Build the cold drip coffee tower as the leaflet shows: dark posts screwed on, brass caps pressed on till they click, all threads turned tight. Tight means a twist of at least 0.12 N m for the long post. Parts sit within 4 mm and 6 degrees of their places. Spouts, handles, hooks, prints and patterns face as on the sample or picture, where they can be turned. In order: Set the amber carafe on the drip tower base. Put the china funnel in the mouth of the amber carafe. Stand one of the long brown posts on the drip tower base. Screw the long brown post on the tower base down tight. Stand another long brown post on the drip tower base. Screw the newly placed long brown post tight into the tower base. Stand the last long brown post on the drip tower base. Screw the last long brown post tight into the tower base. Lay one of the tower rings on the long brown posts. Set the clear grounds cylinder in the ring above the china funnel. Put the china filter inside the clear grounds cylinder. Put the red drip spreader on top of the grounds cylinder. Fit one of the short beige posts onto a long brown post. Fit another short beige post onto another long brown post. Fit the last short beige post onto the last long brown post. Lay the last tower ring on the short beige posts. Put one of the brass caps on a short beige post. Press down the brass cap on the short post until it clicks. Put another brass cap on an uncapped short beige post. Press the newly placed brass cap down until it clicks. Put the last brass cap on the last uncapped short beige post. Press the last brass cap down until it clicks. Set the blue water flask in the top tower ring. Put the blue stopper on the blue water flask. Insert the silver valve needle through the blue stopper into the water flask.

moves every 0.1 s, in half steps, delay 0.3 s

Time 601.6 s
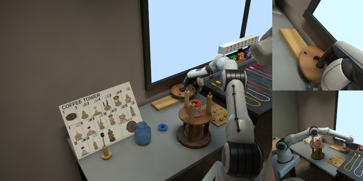C531 R582710592488599508416486552030t522532676i522603678m509564589r486560580l469559573e600628475

R498408431
R497408432
R497408432
R497408432
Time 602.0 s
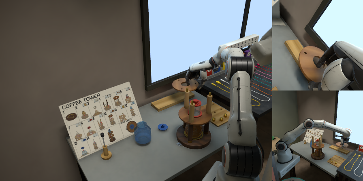C531 R583691579488599509416485552030t522532676i522603678m509564589r486560580l469559572e599607462

R495410431
R495412428
R497416426
R497418421
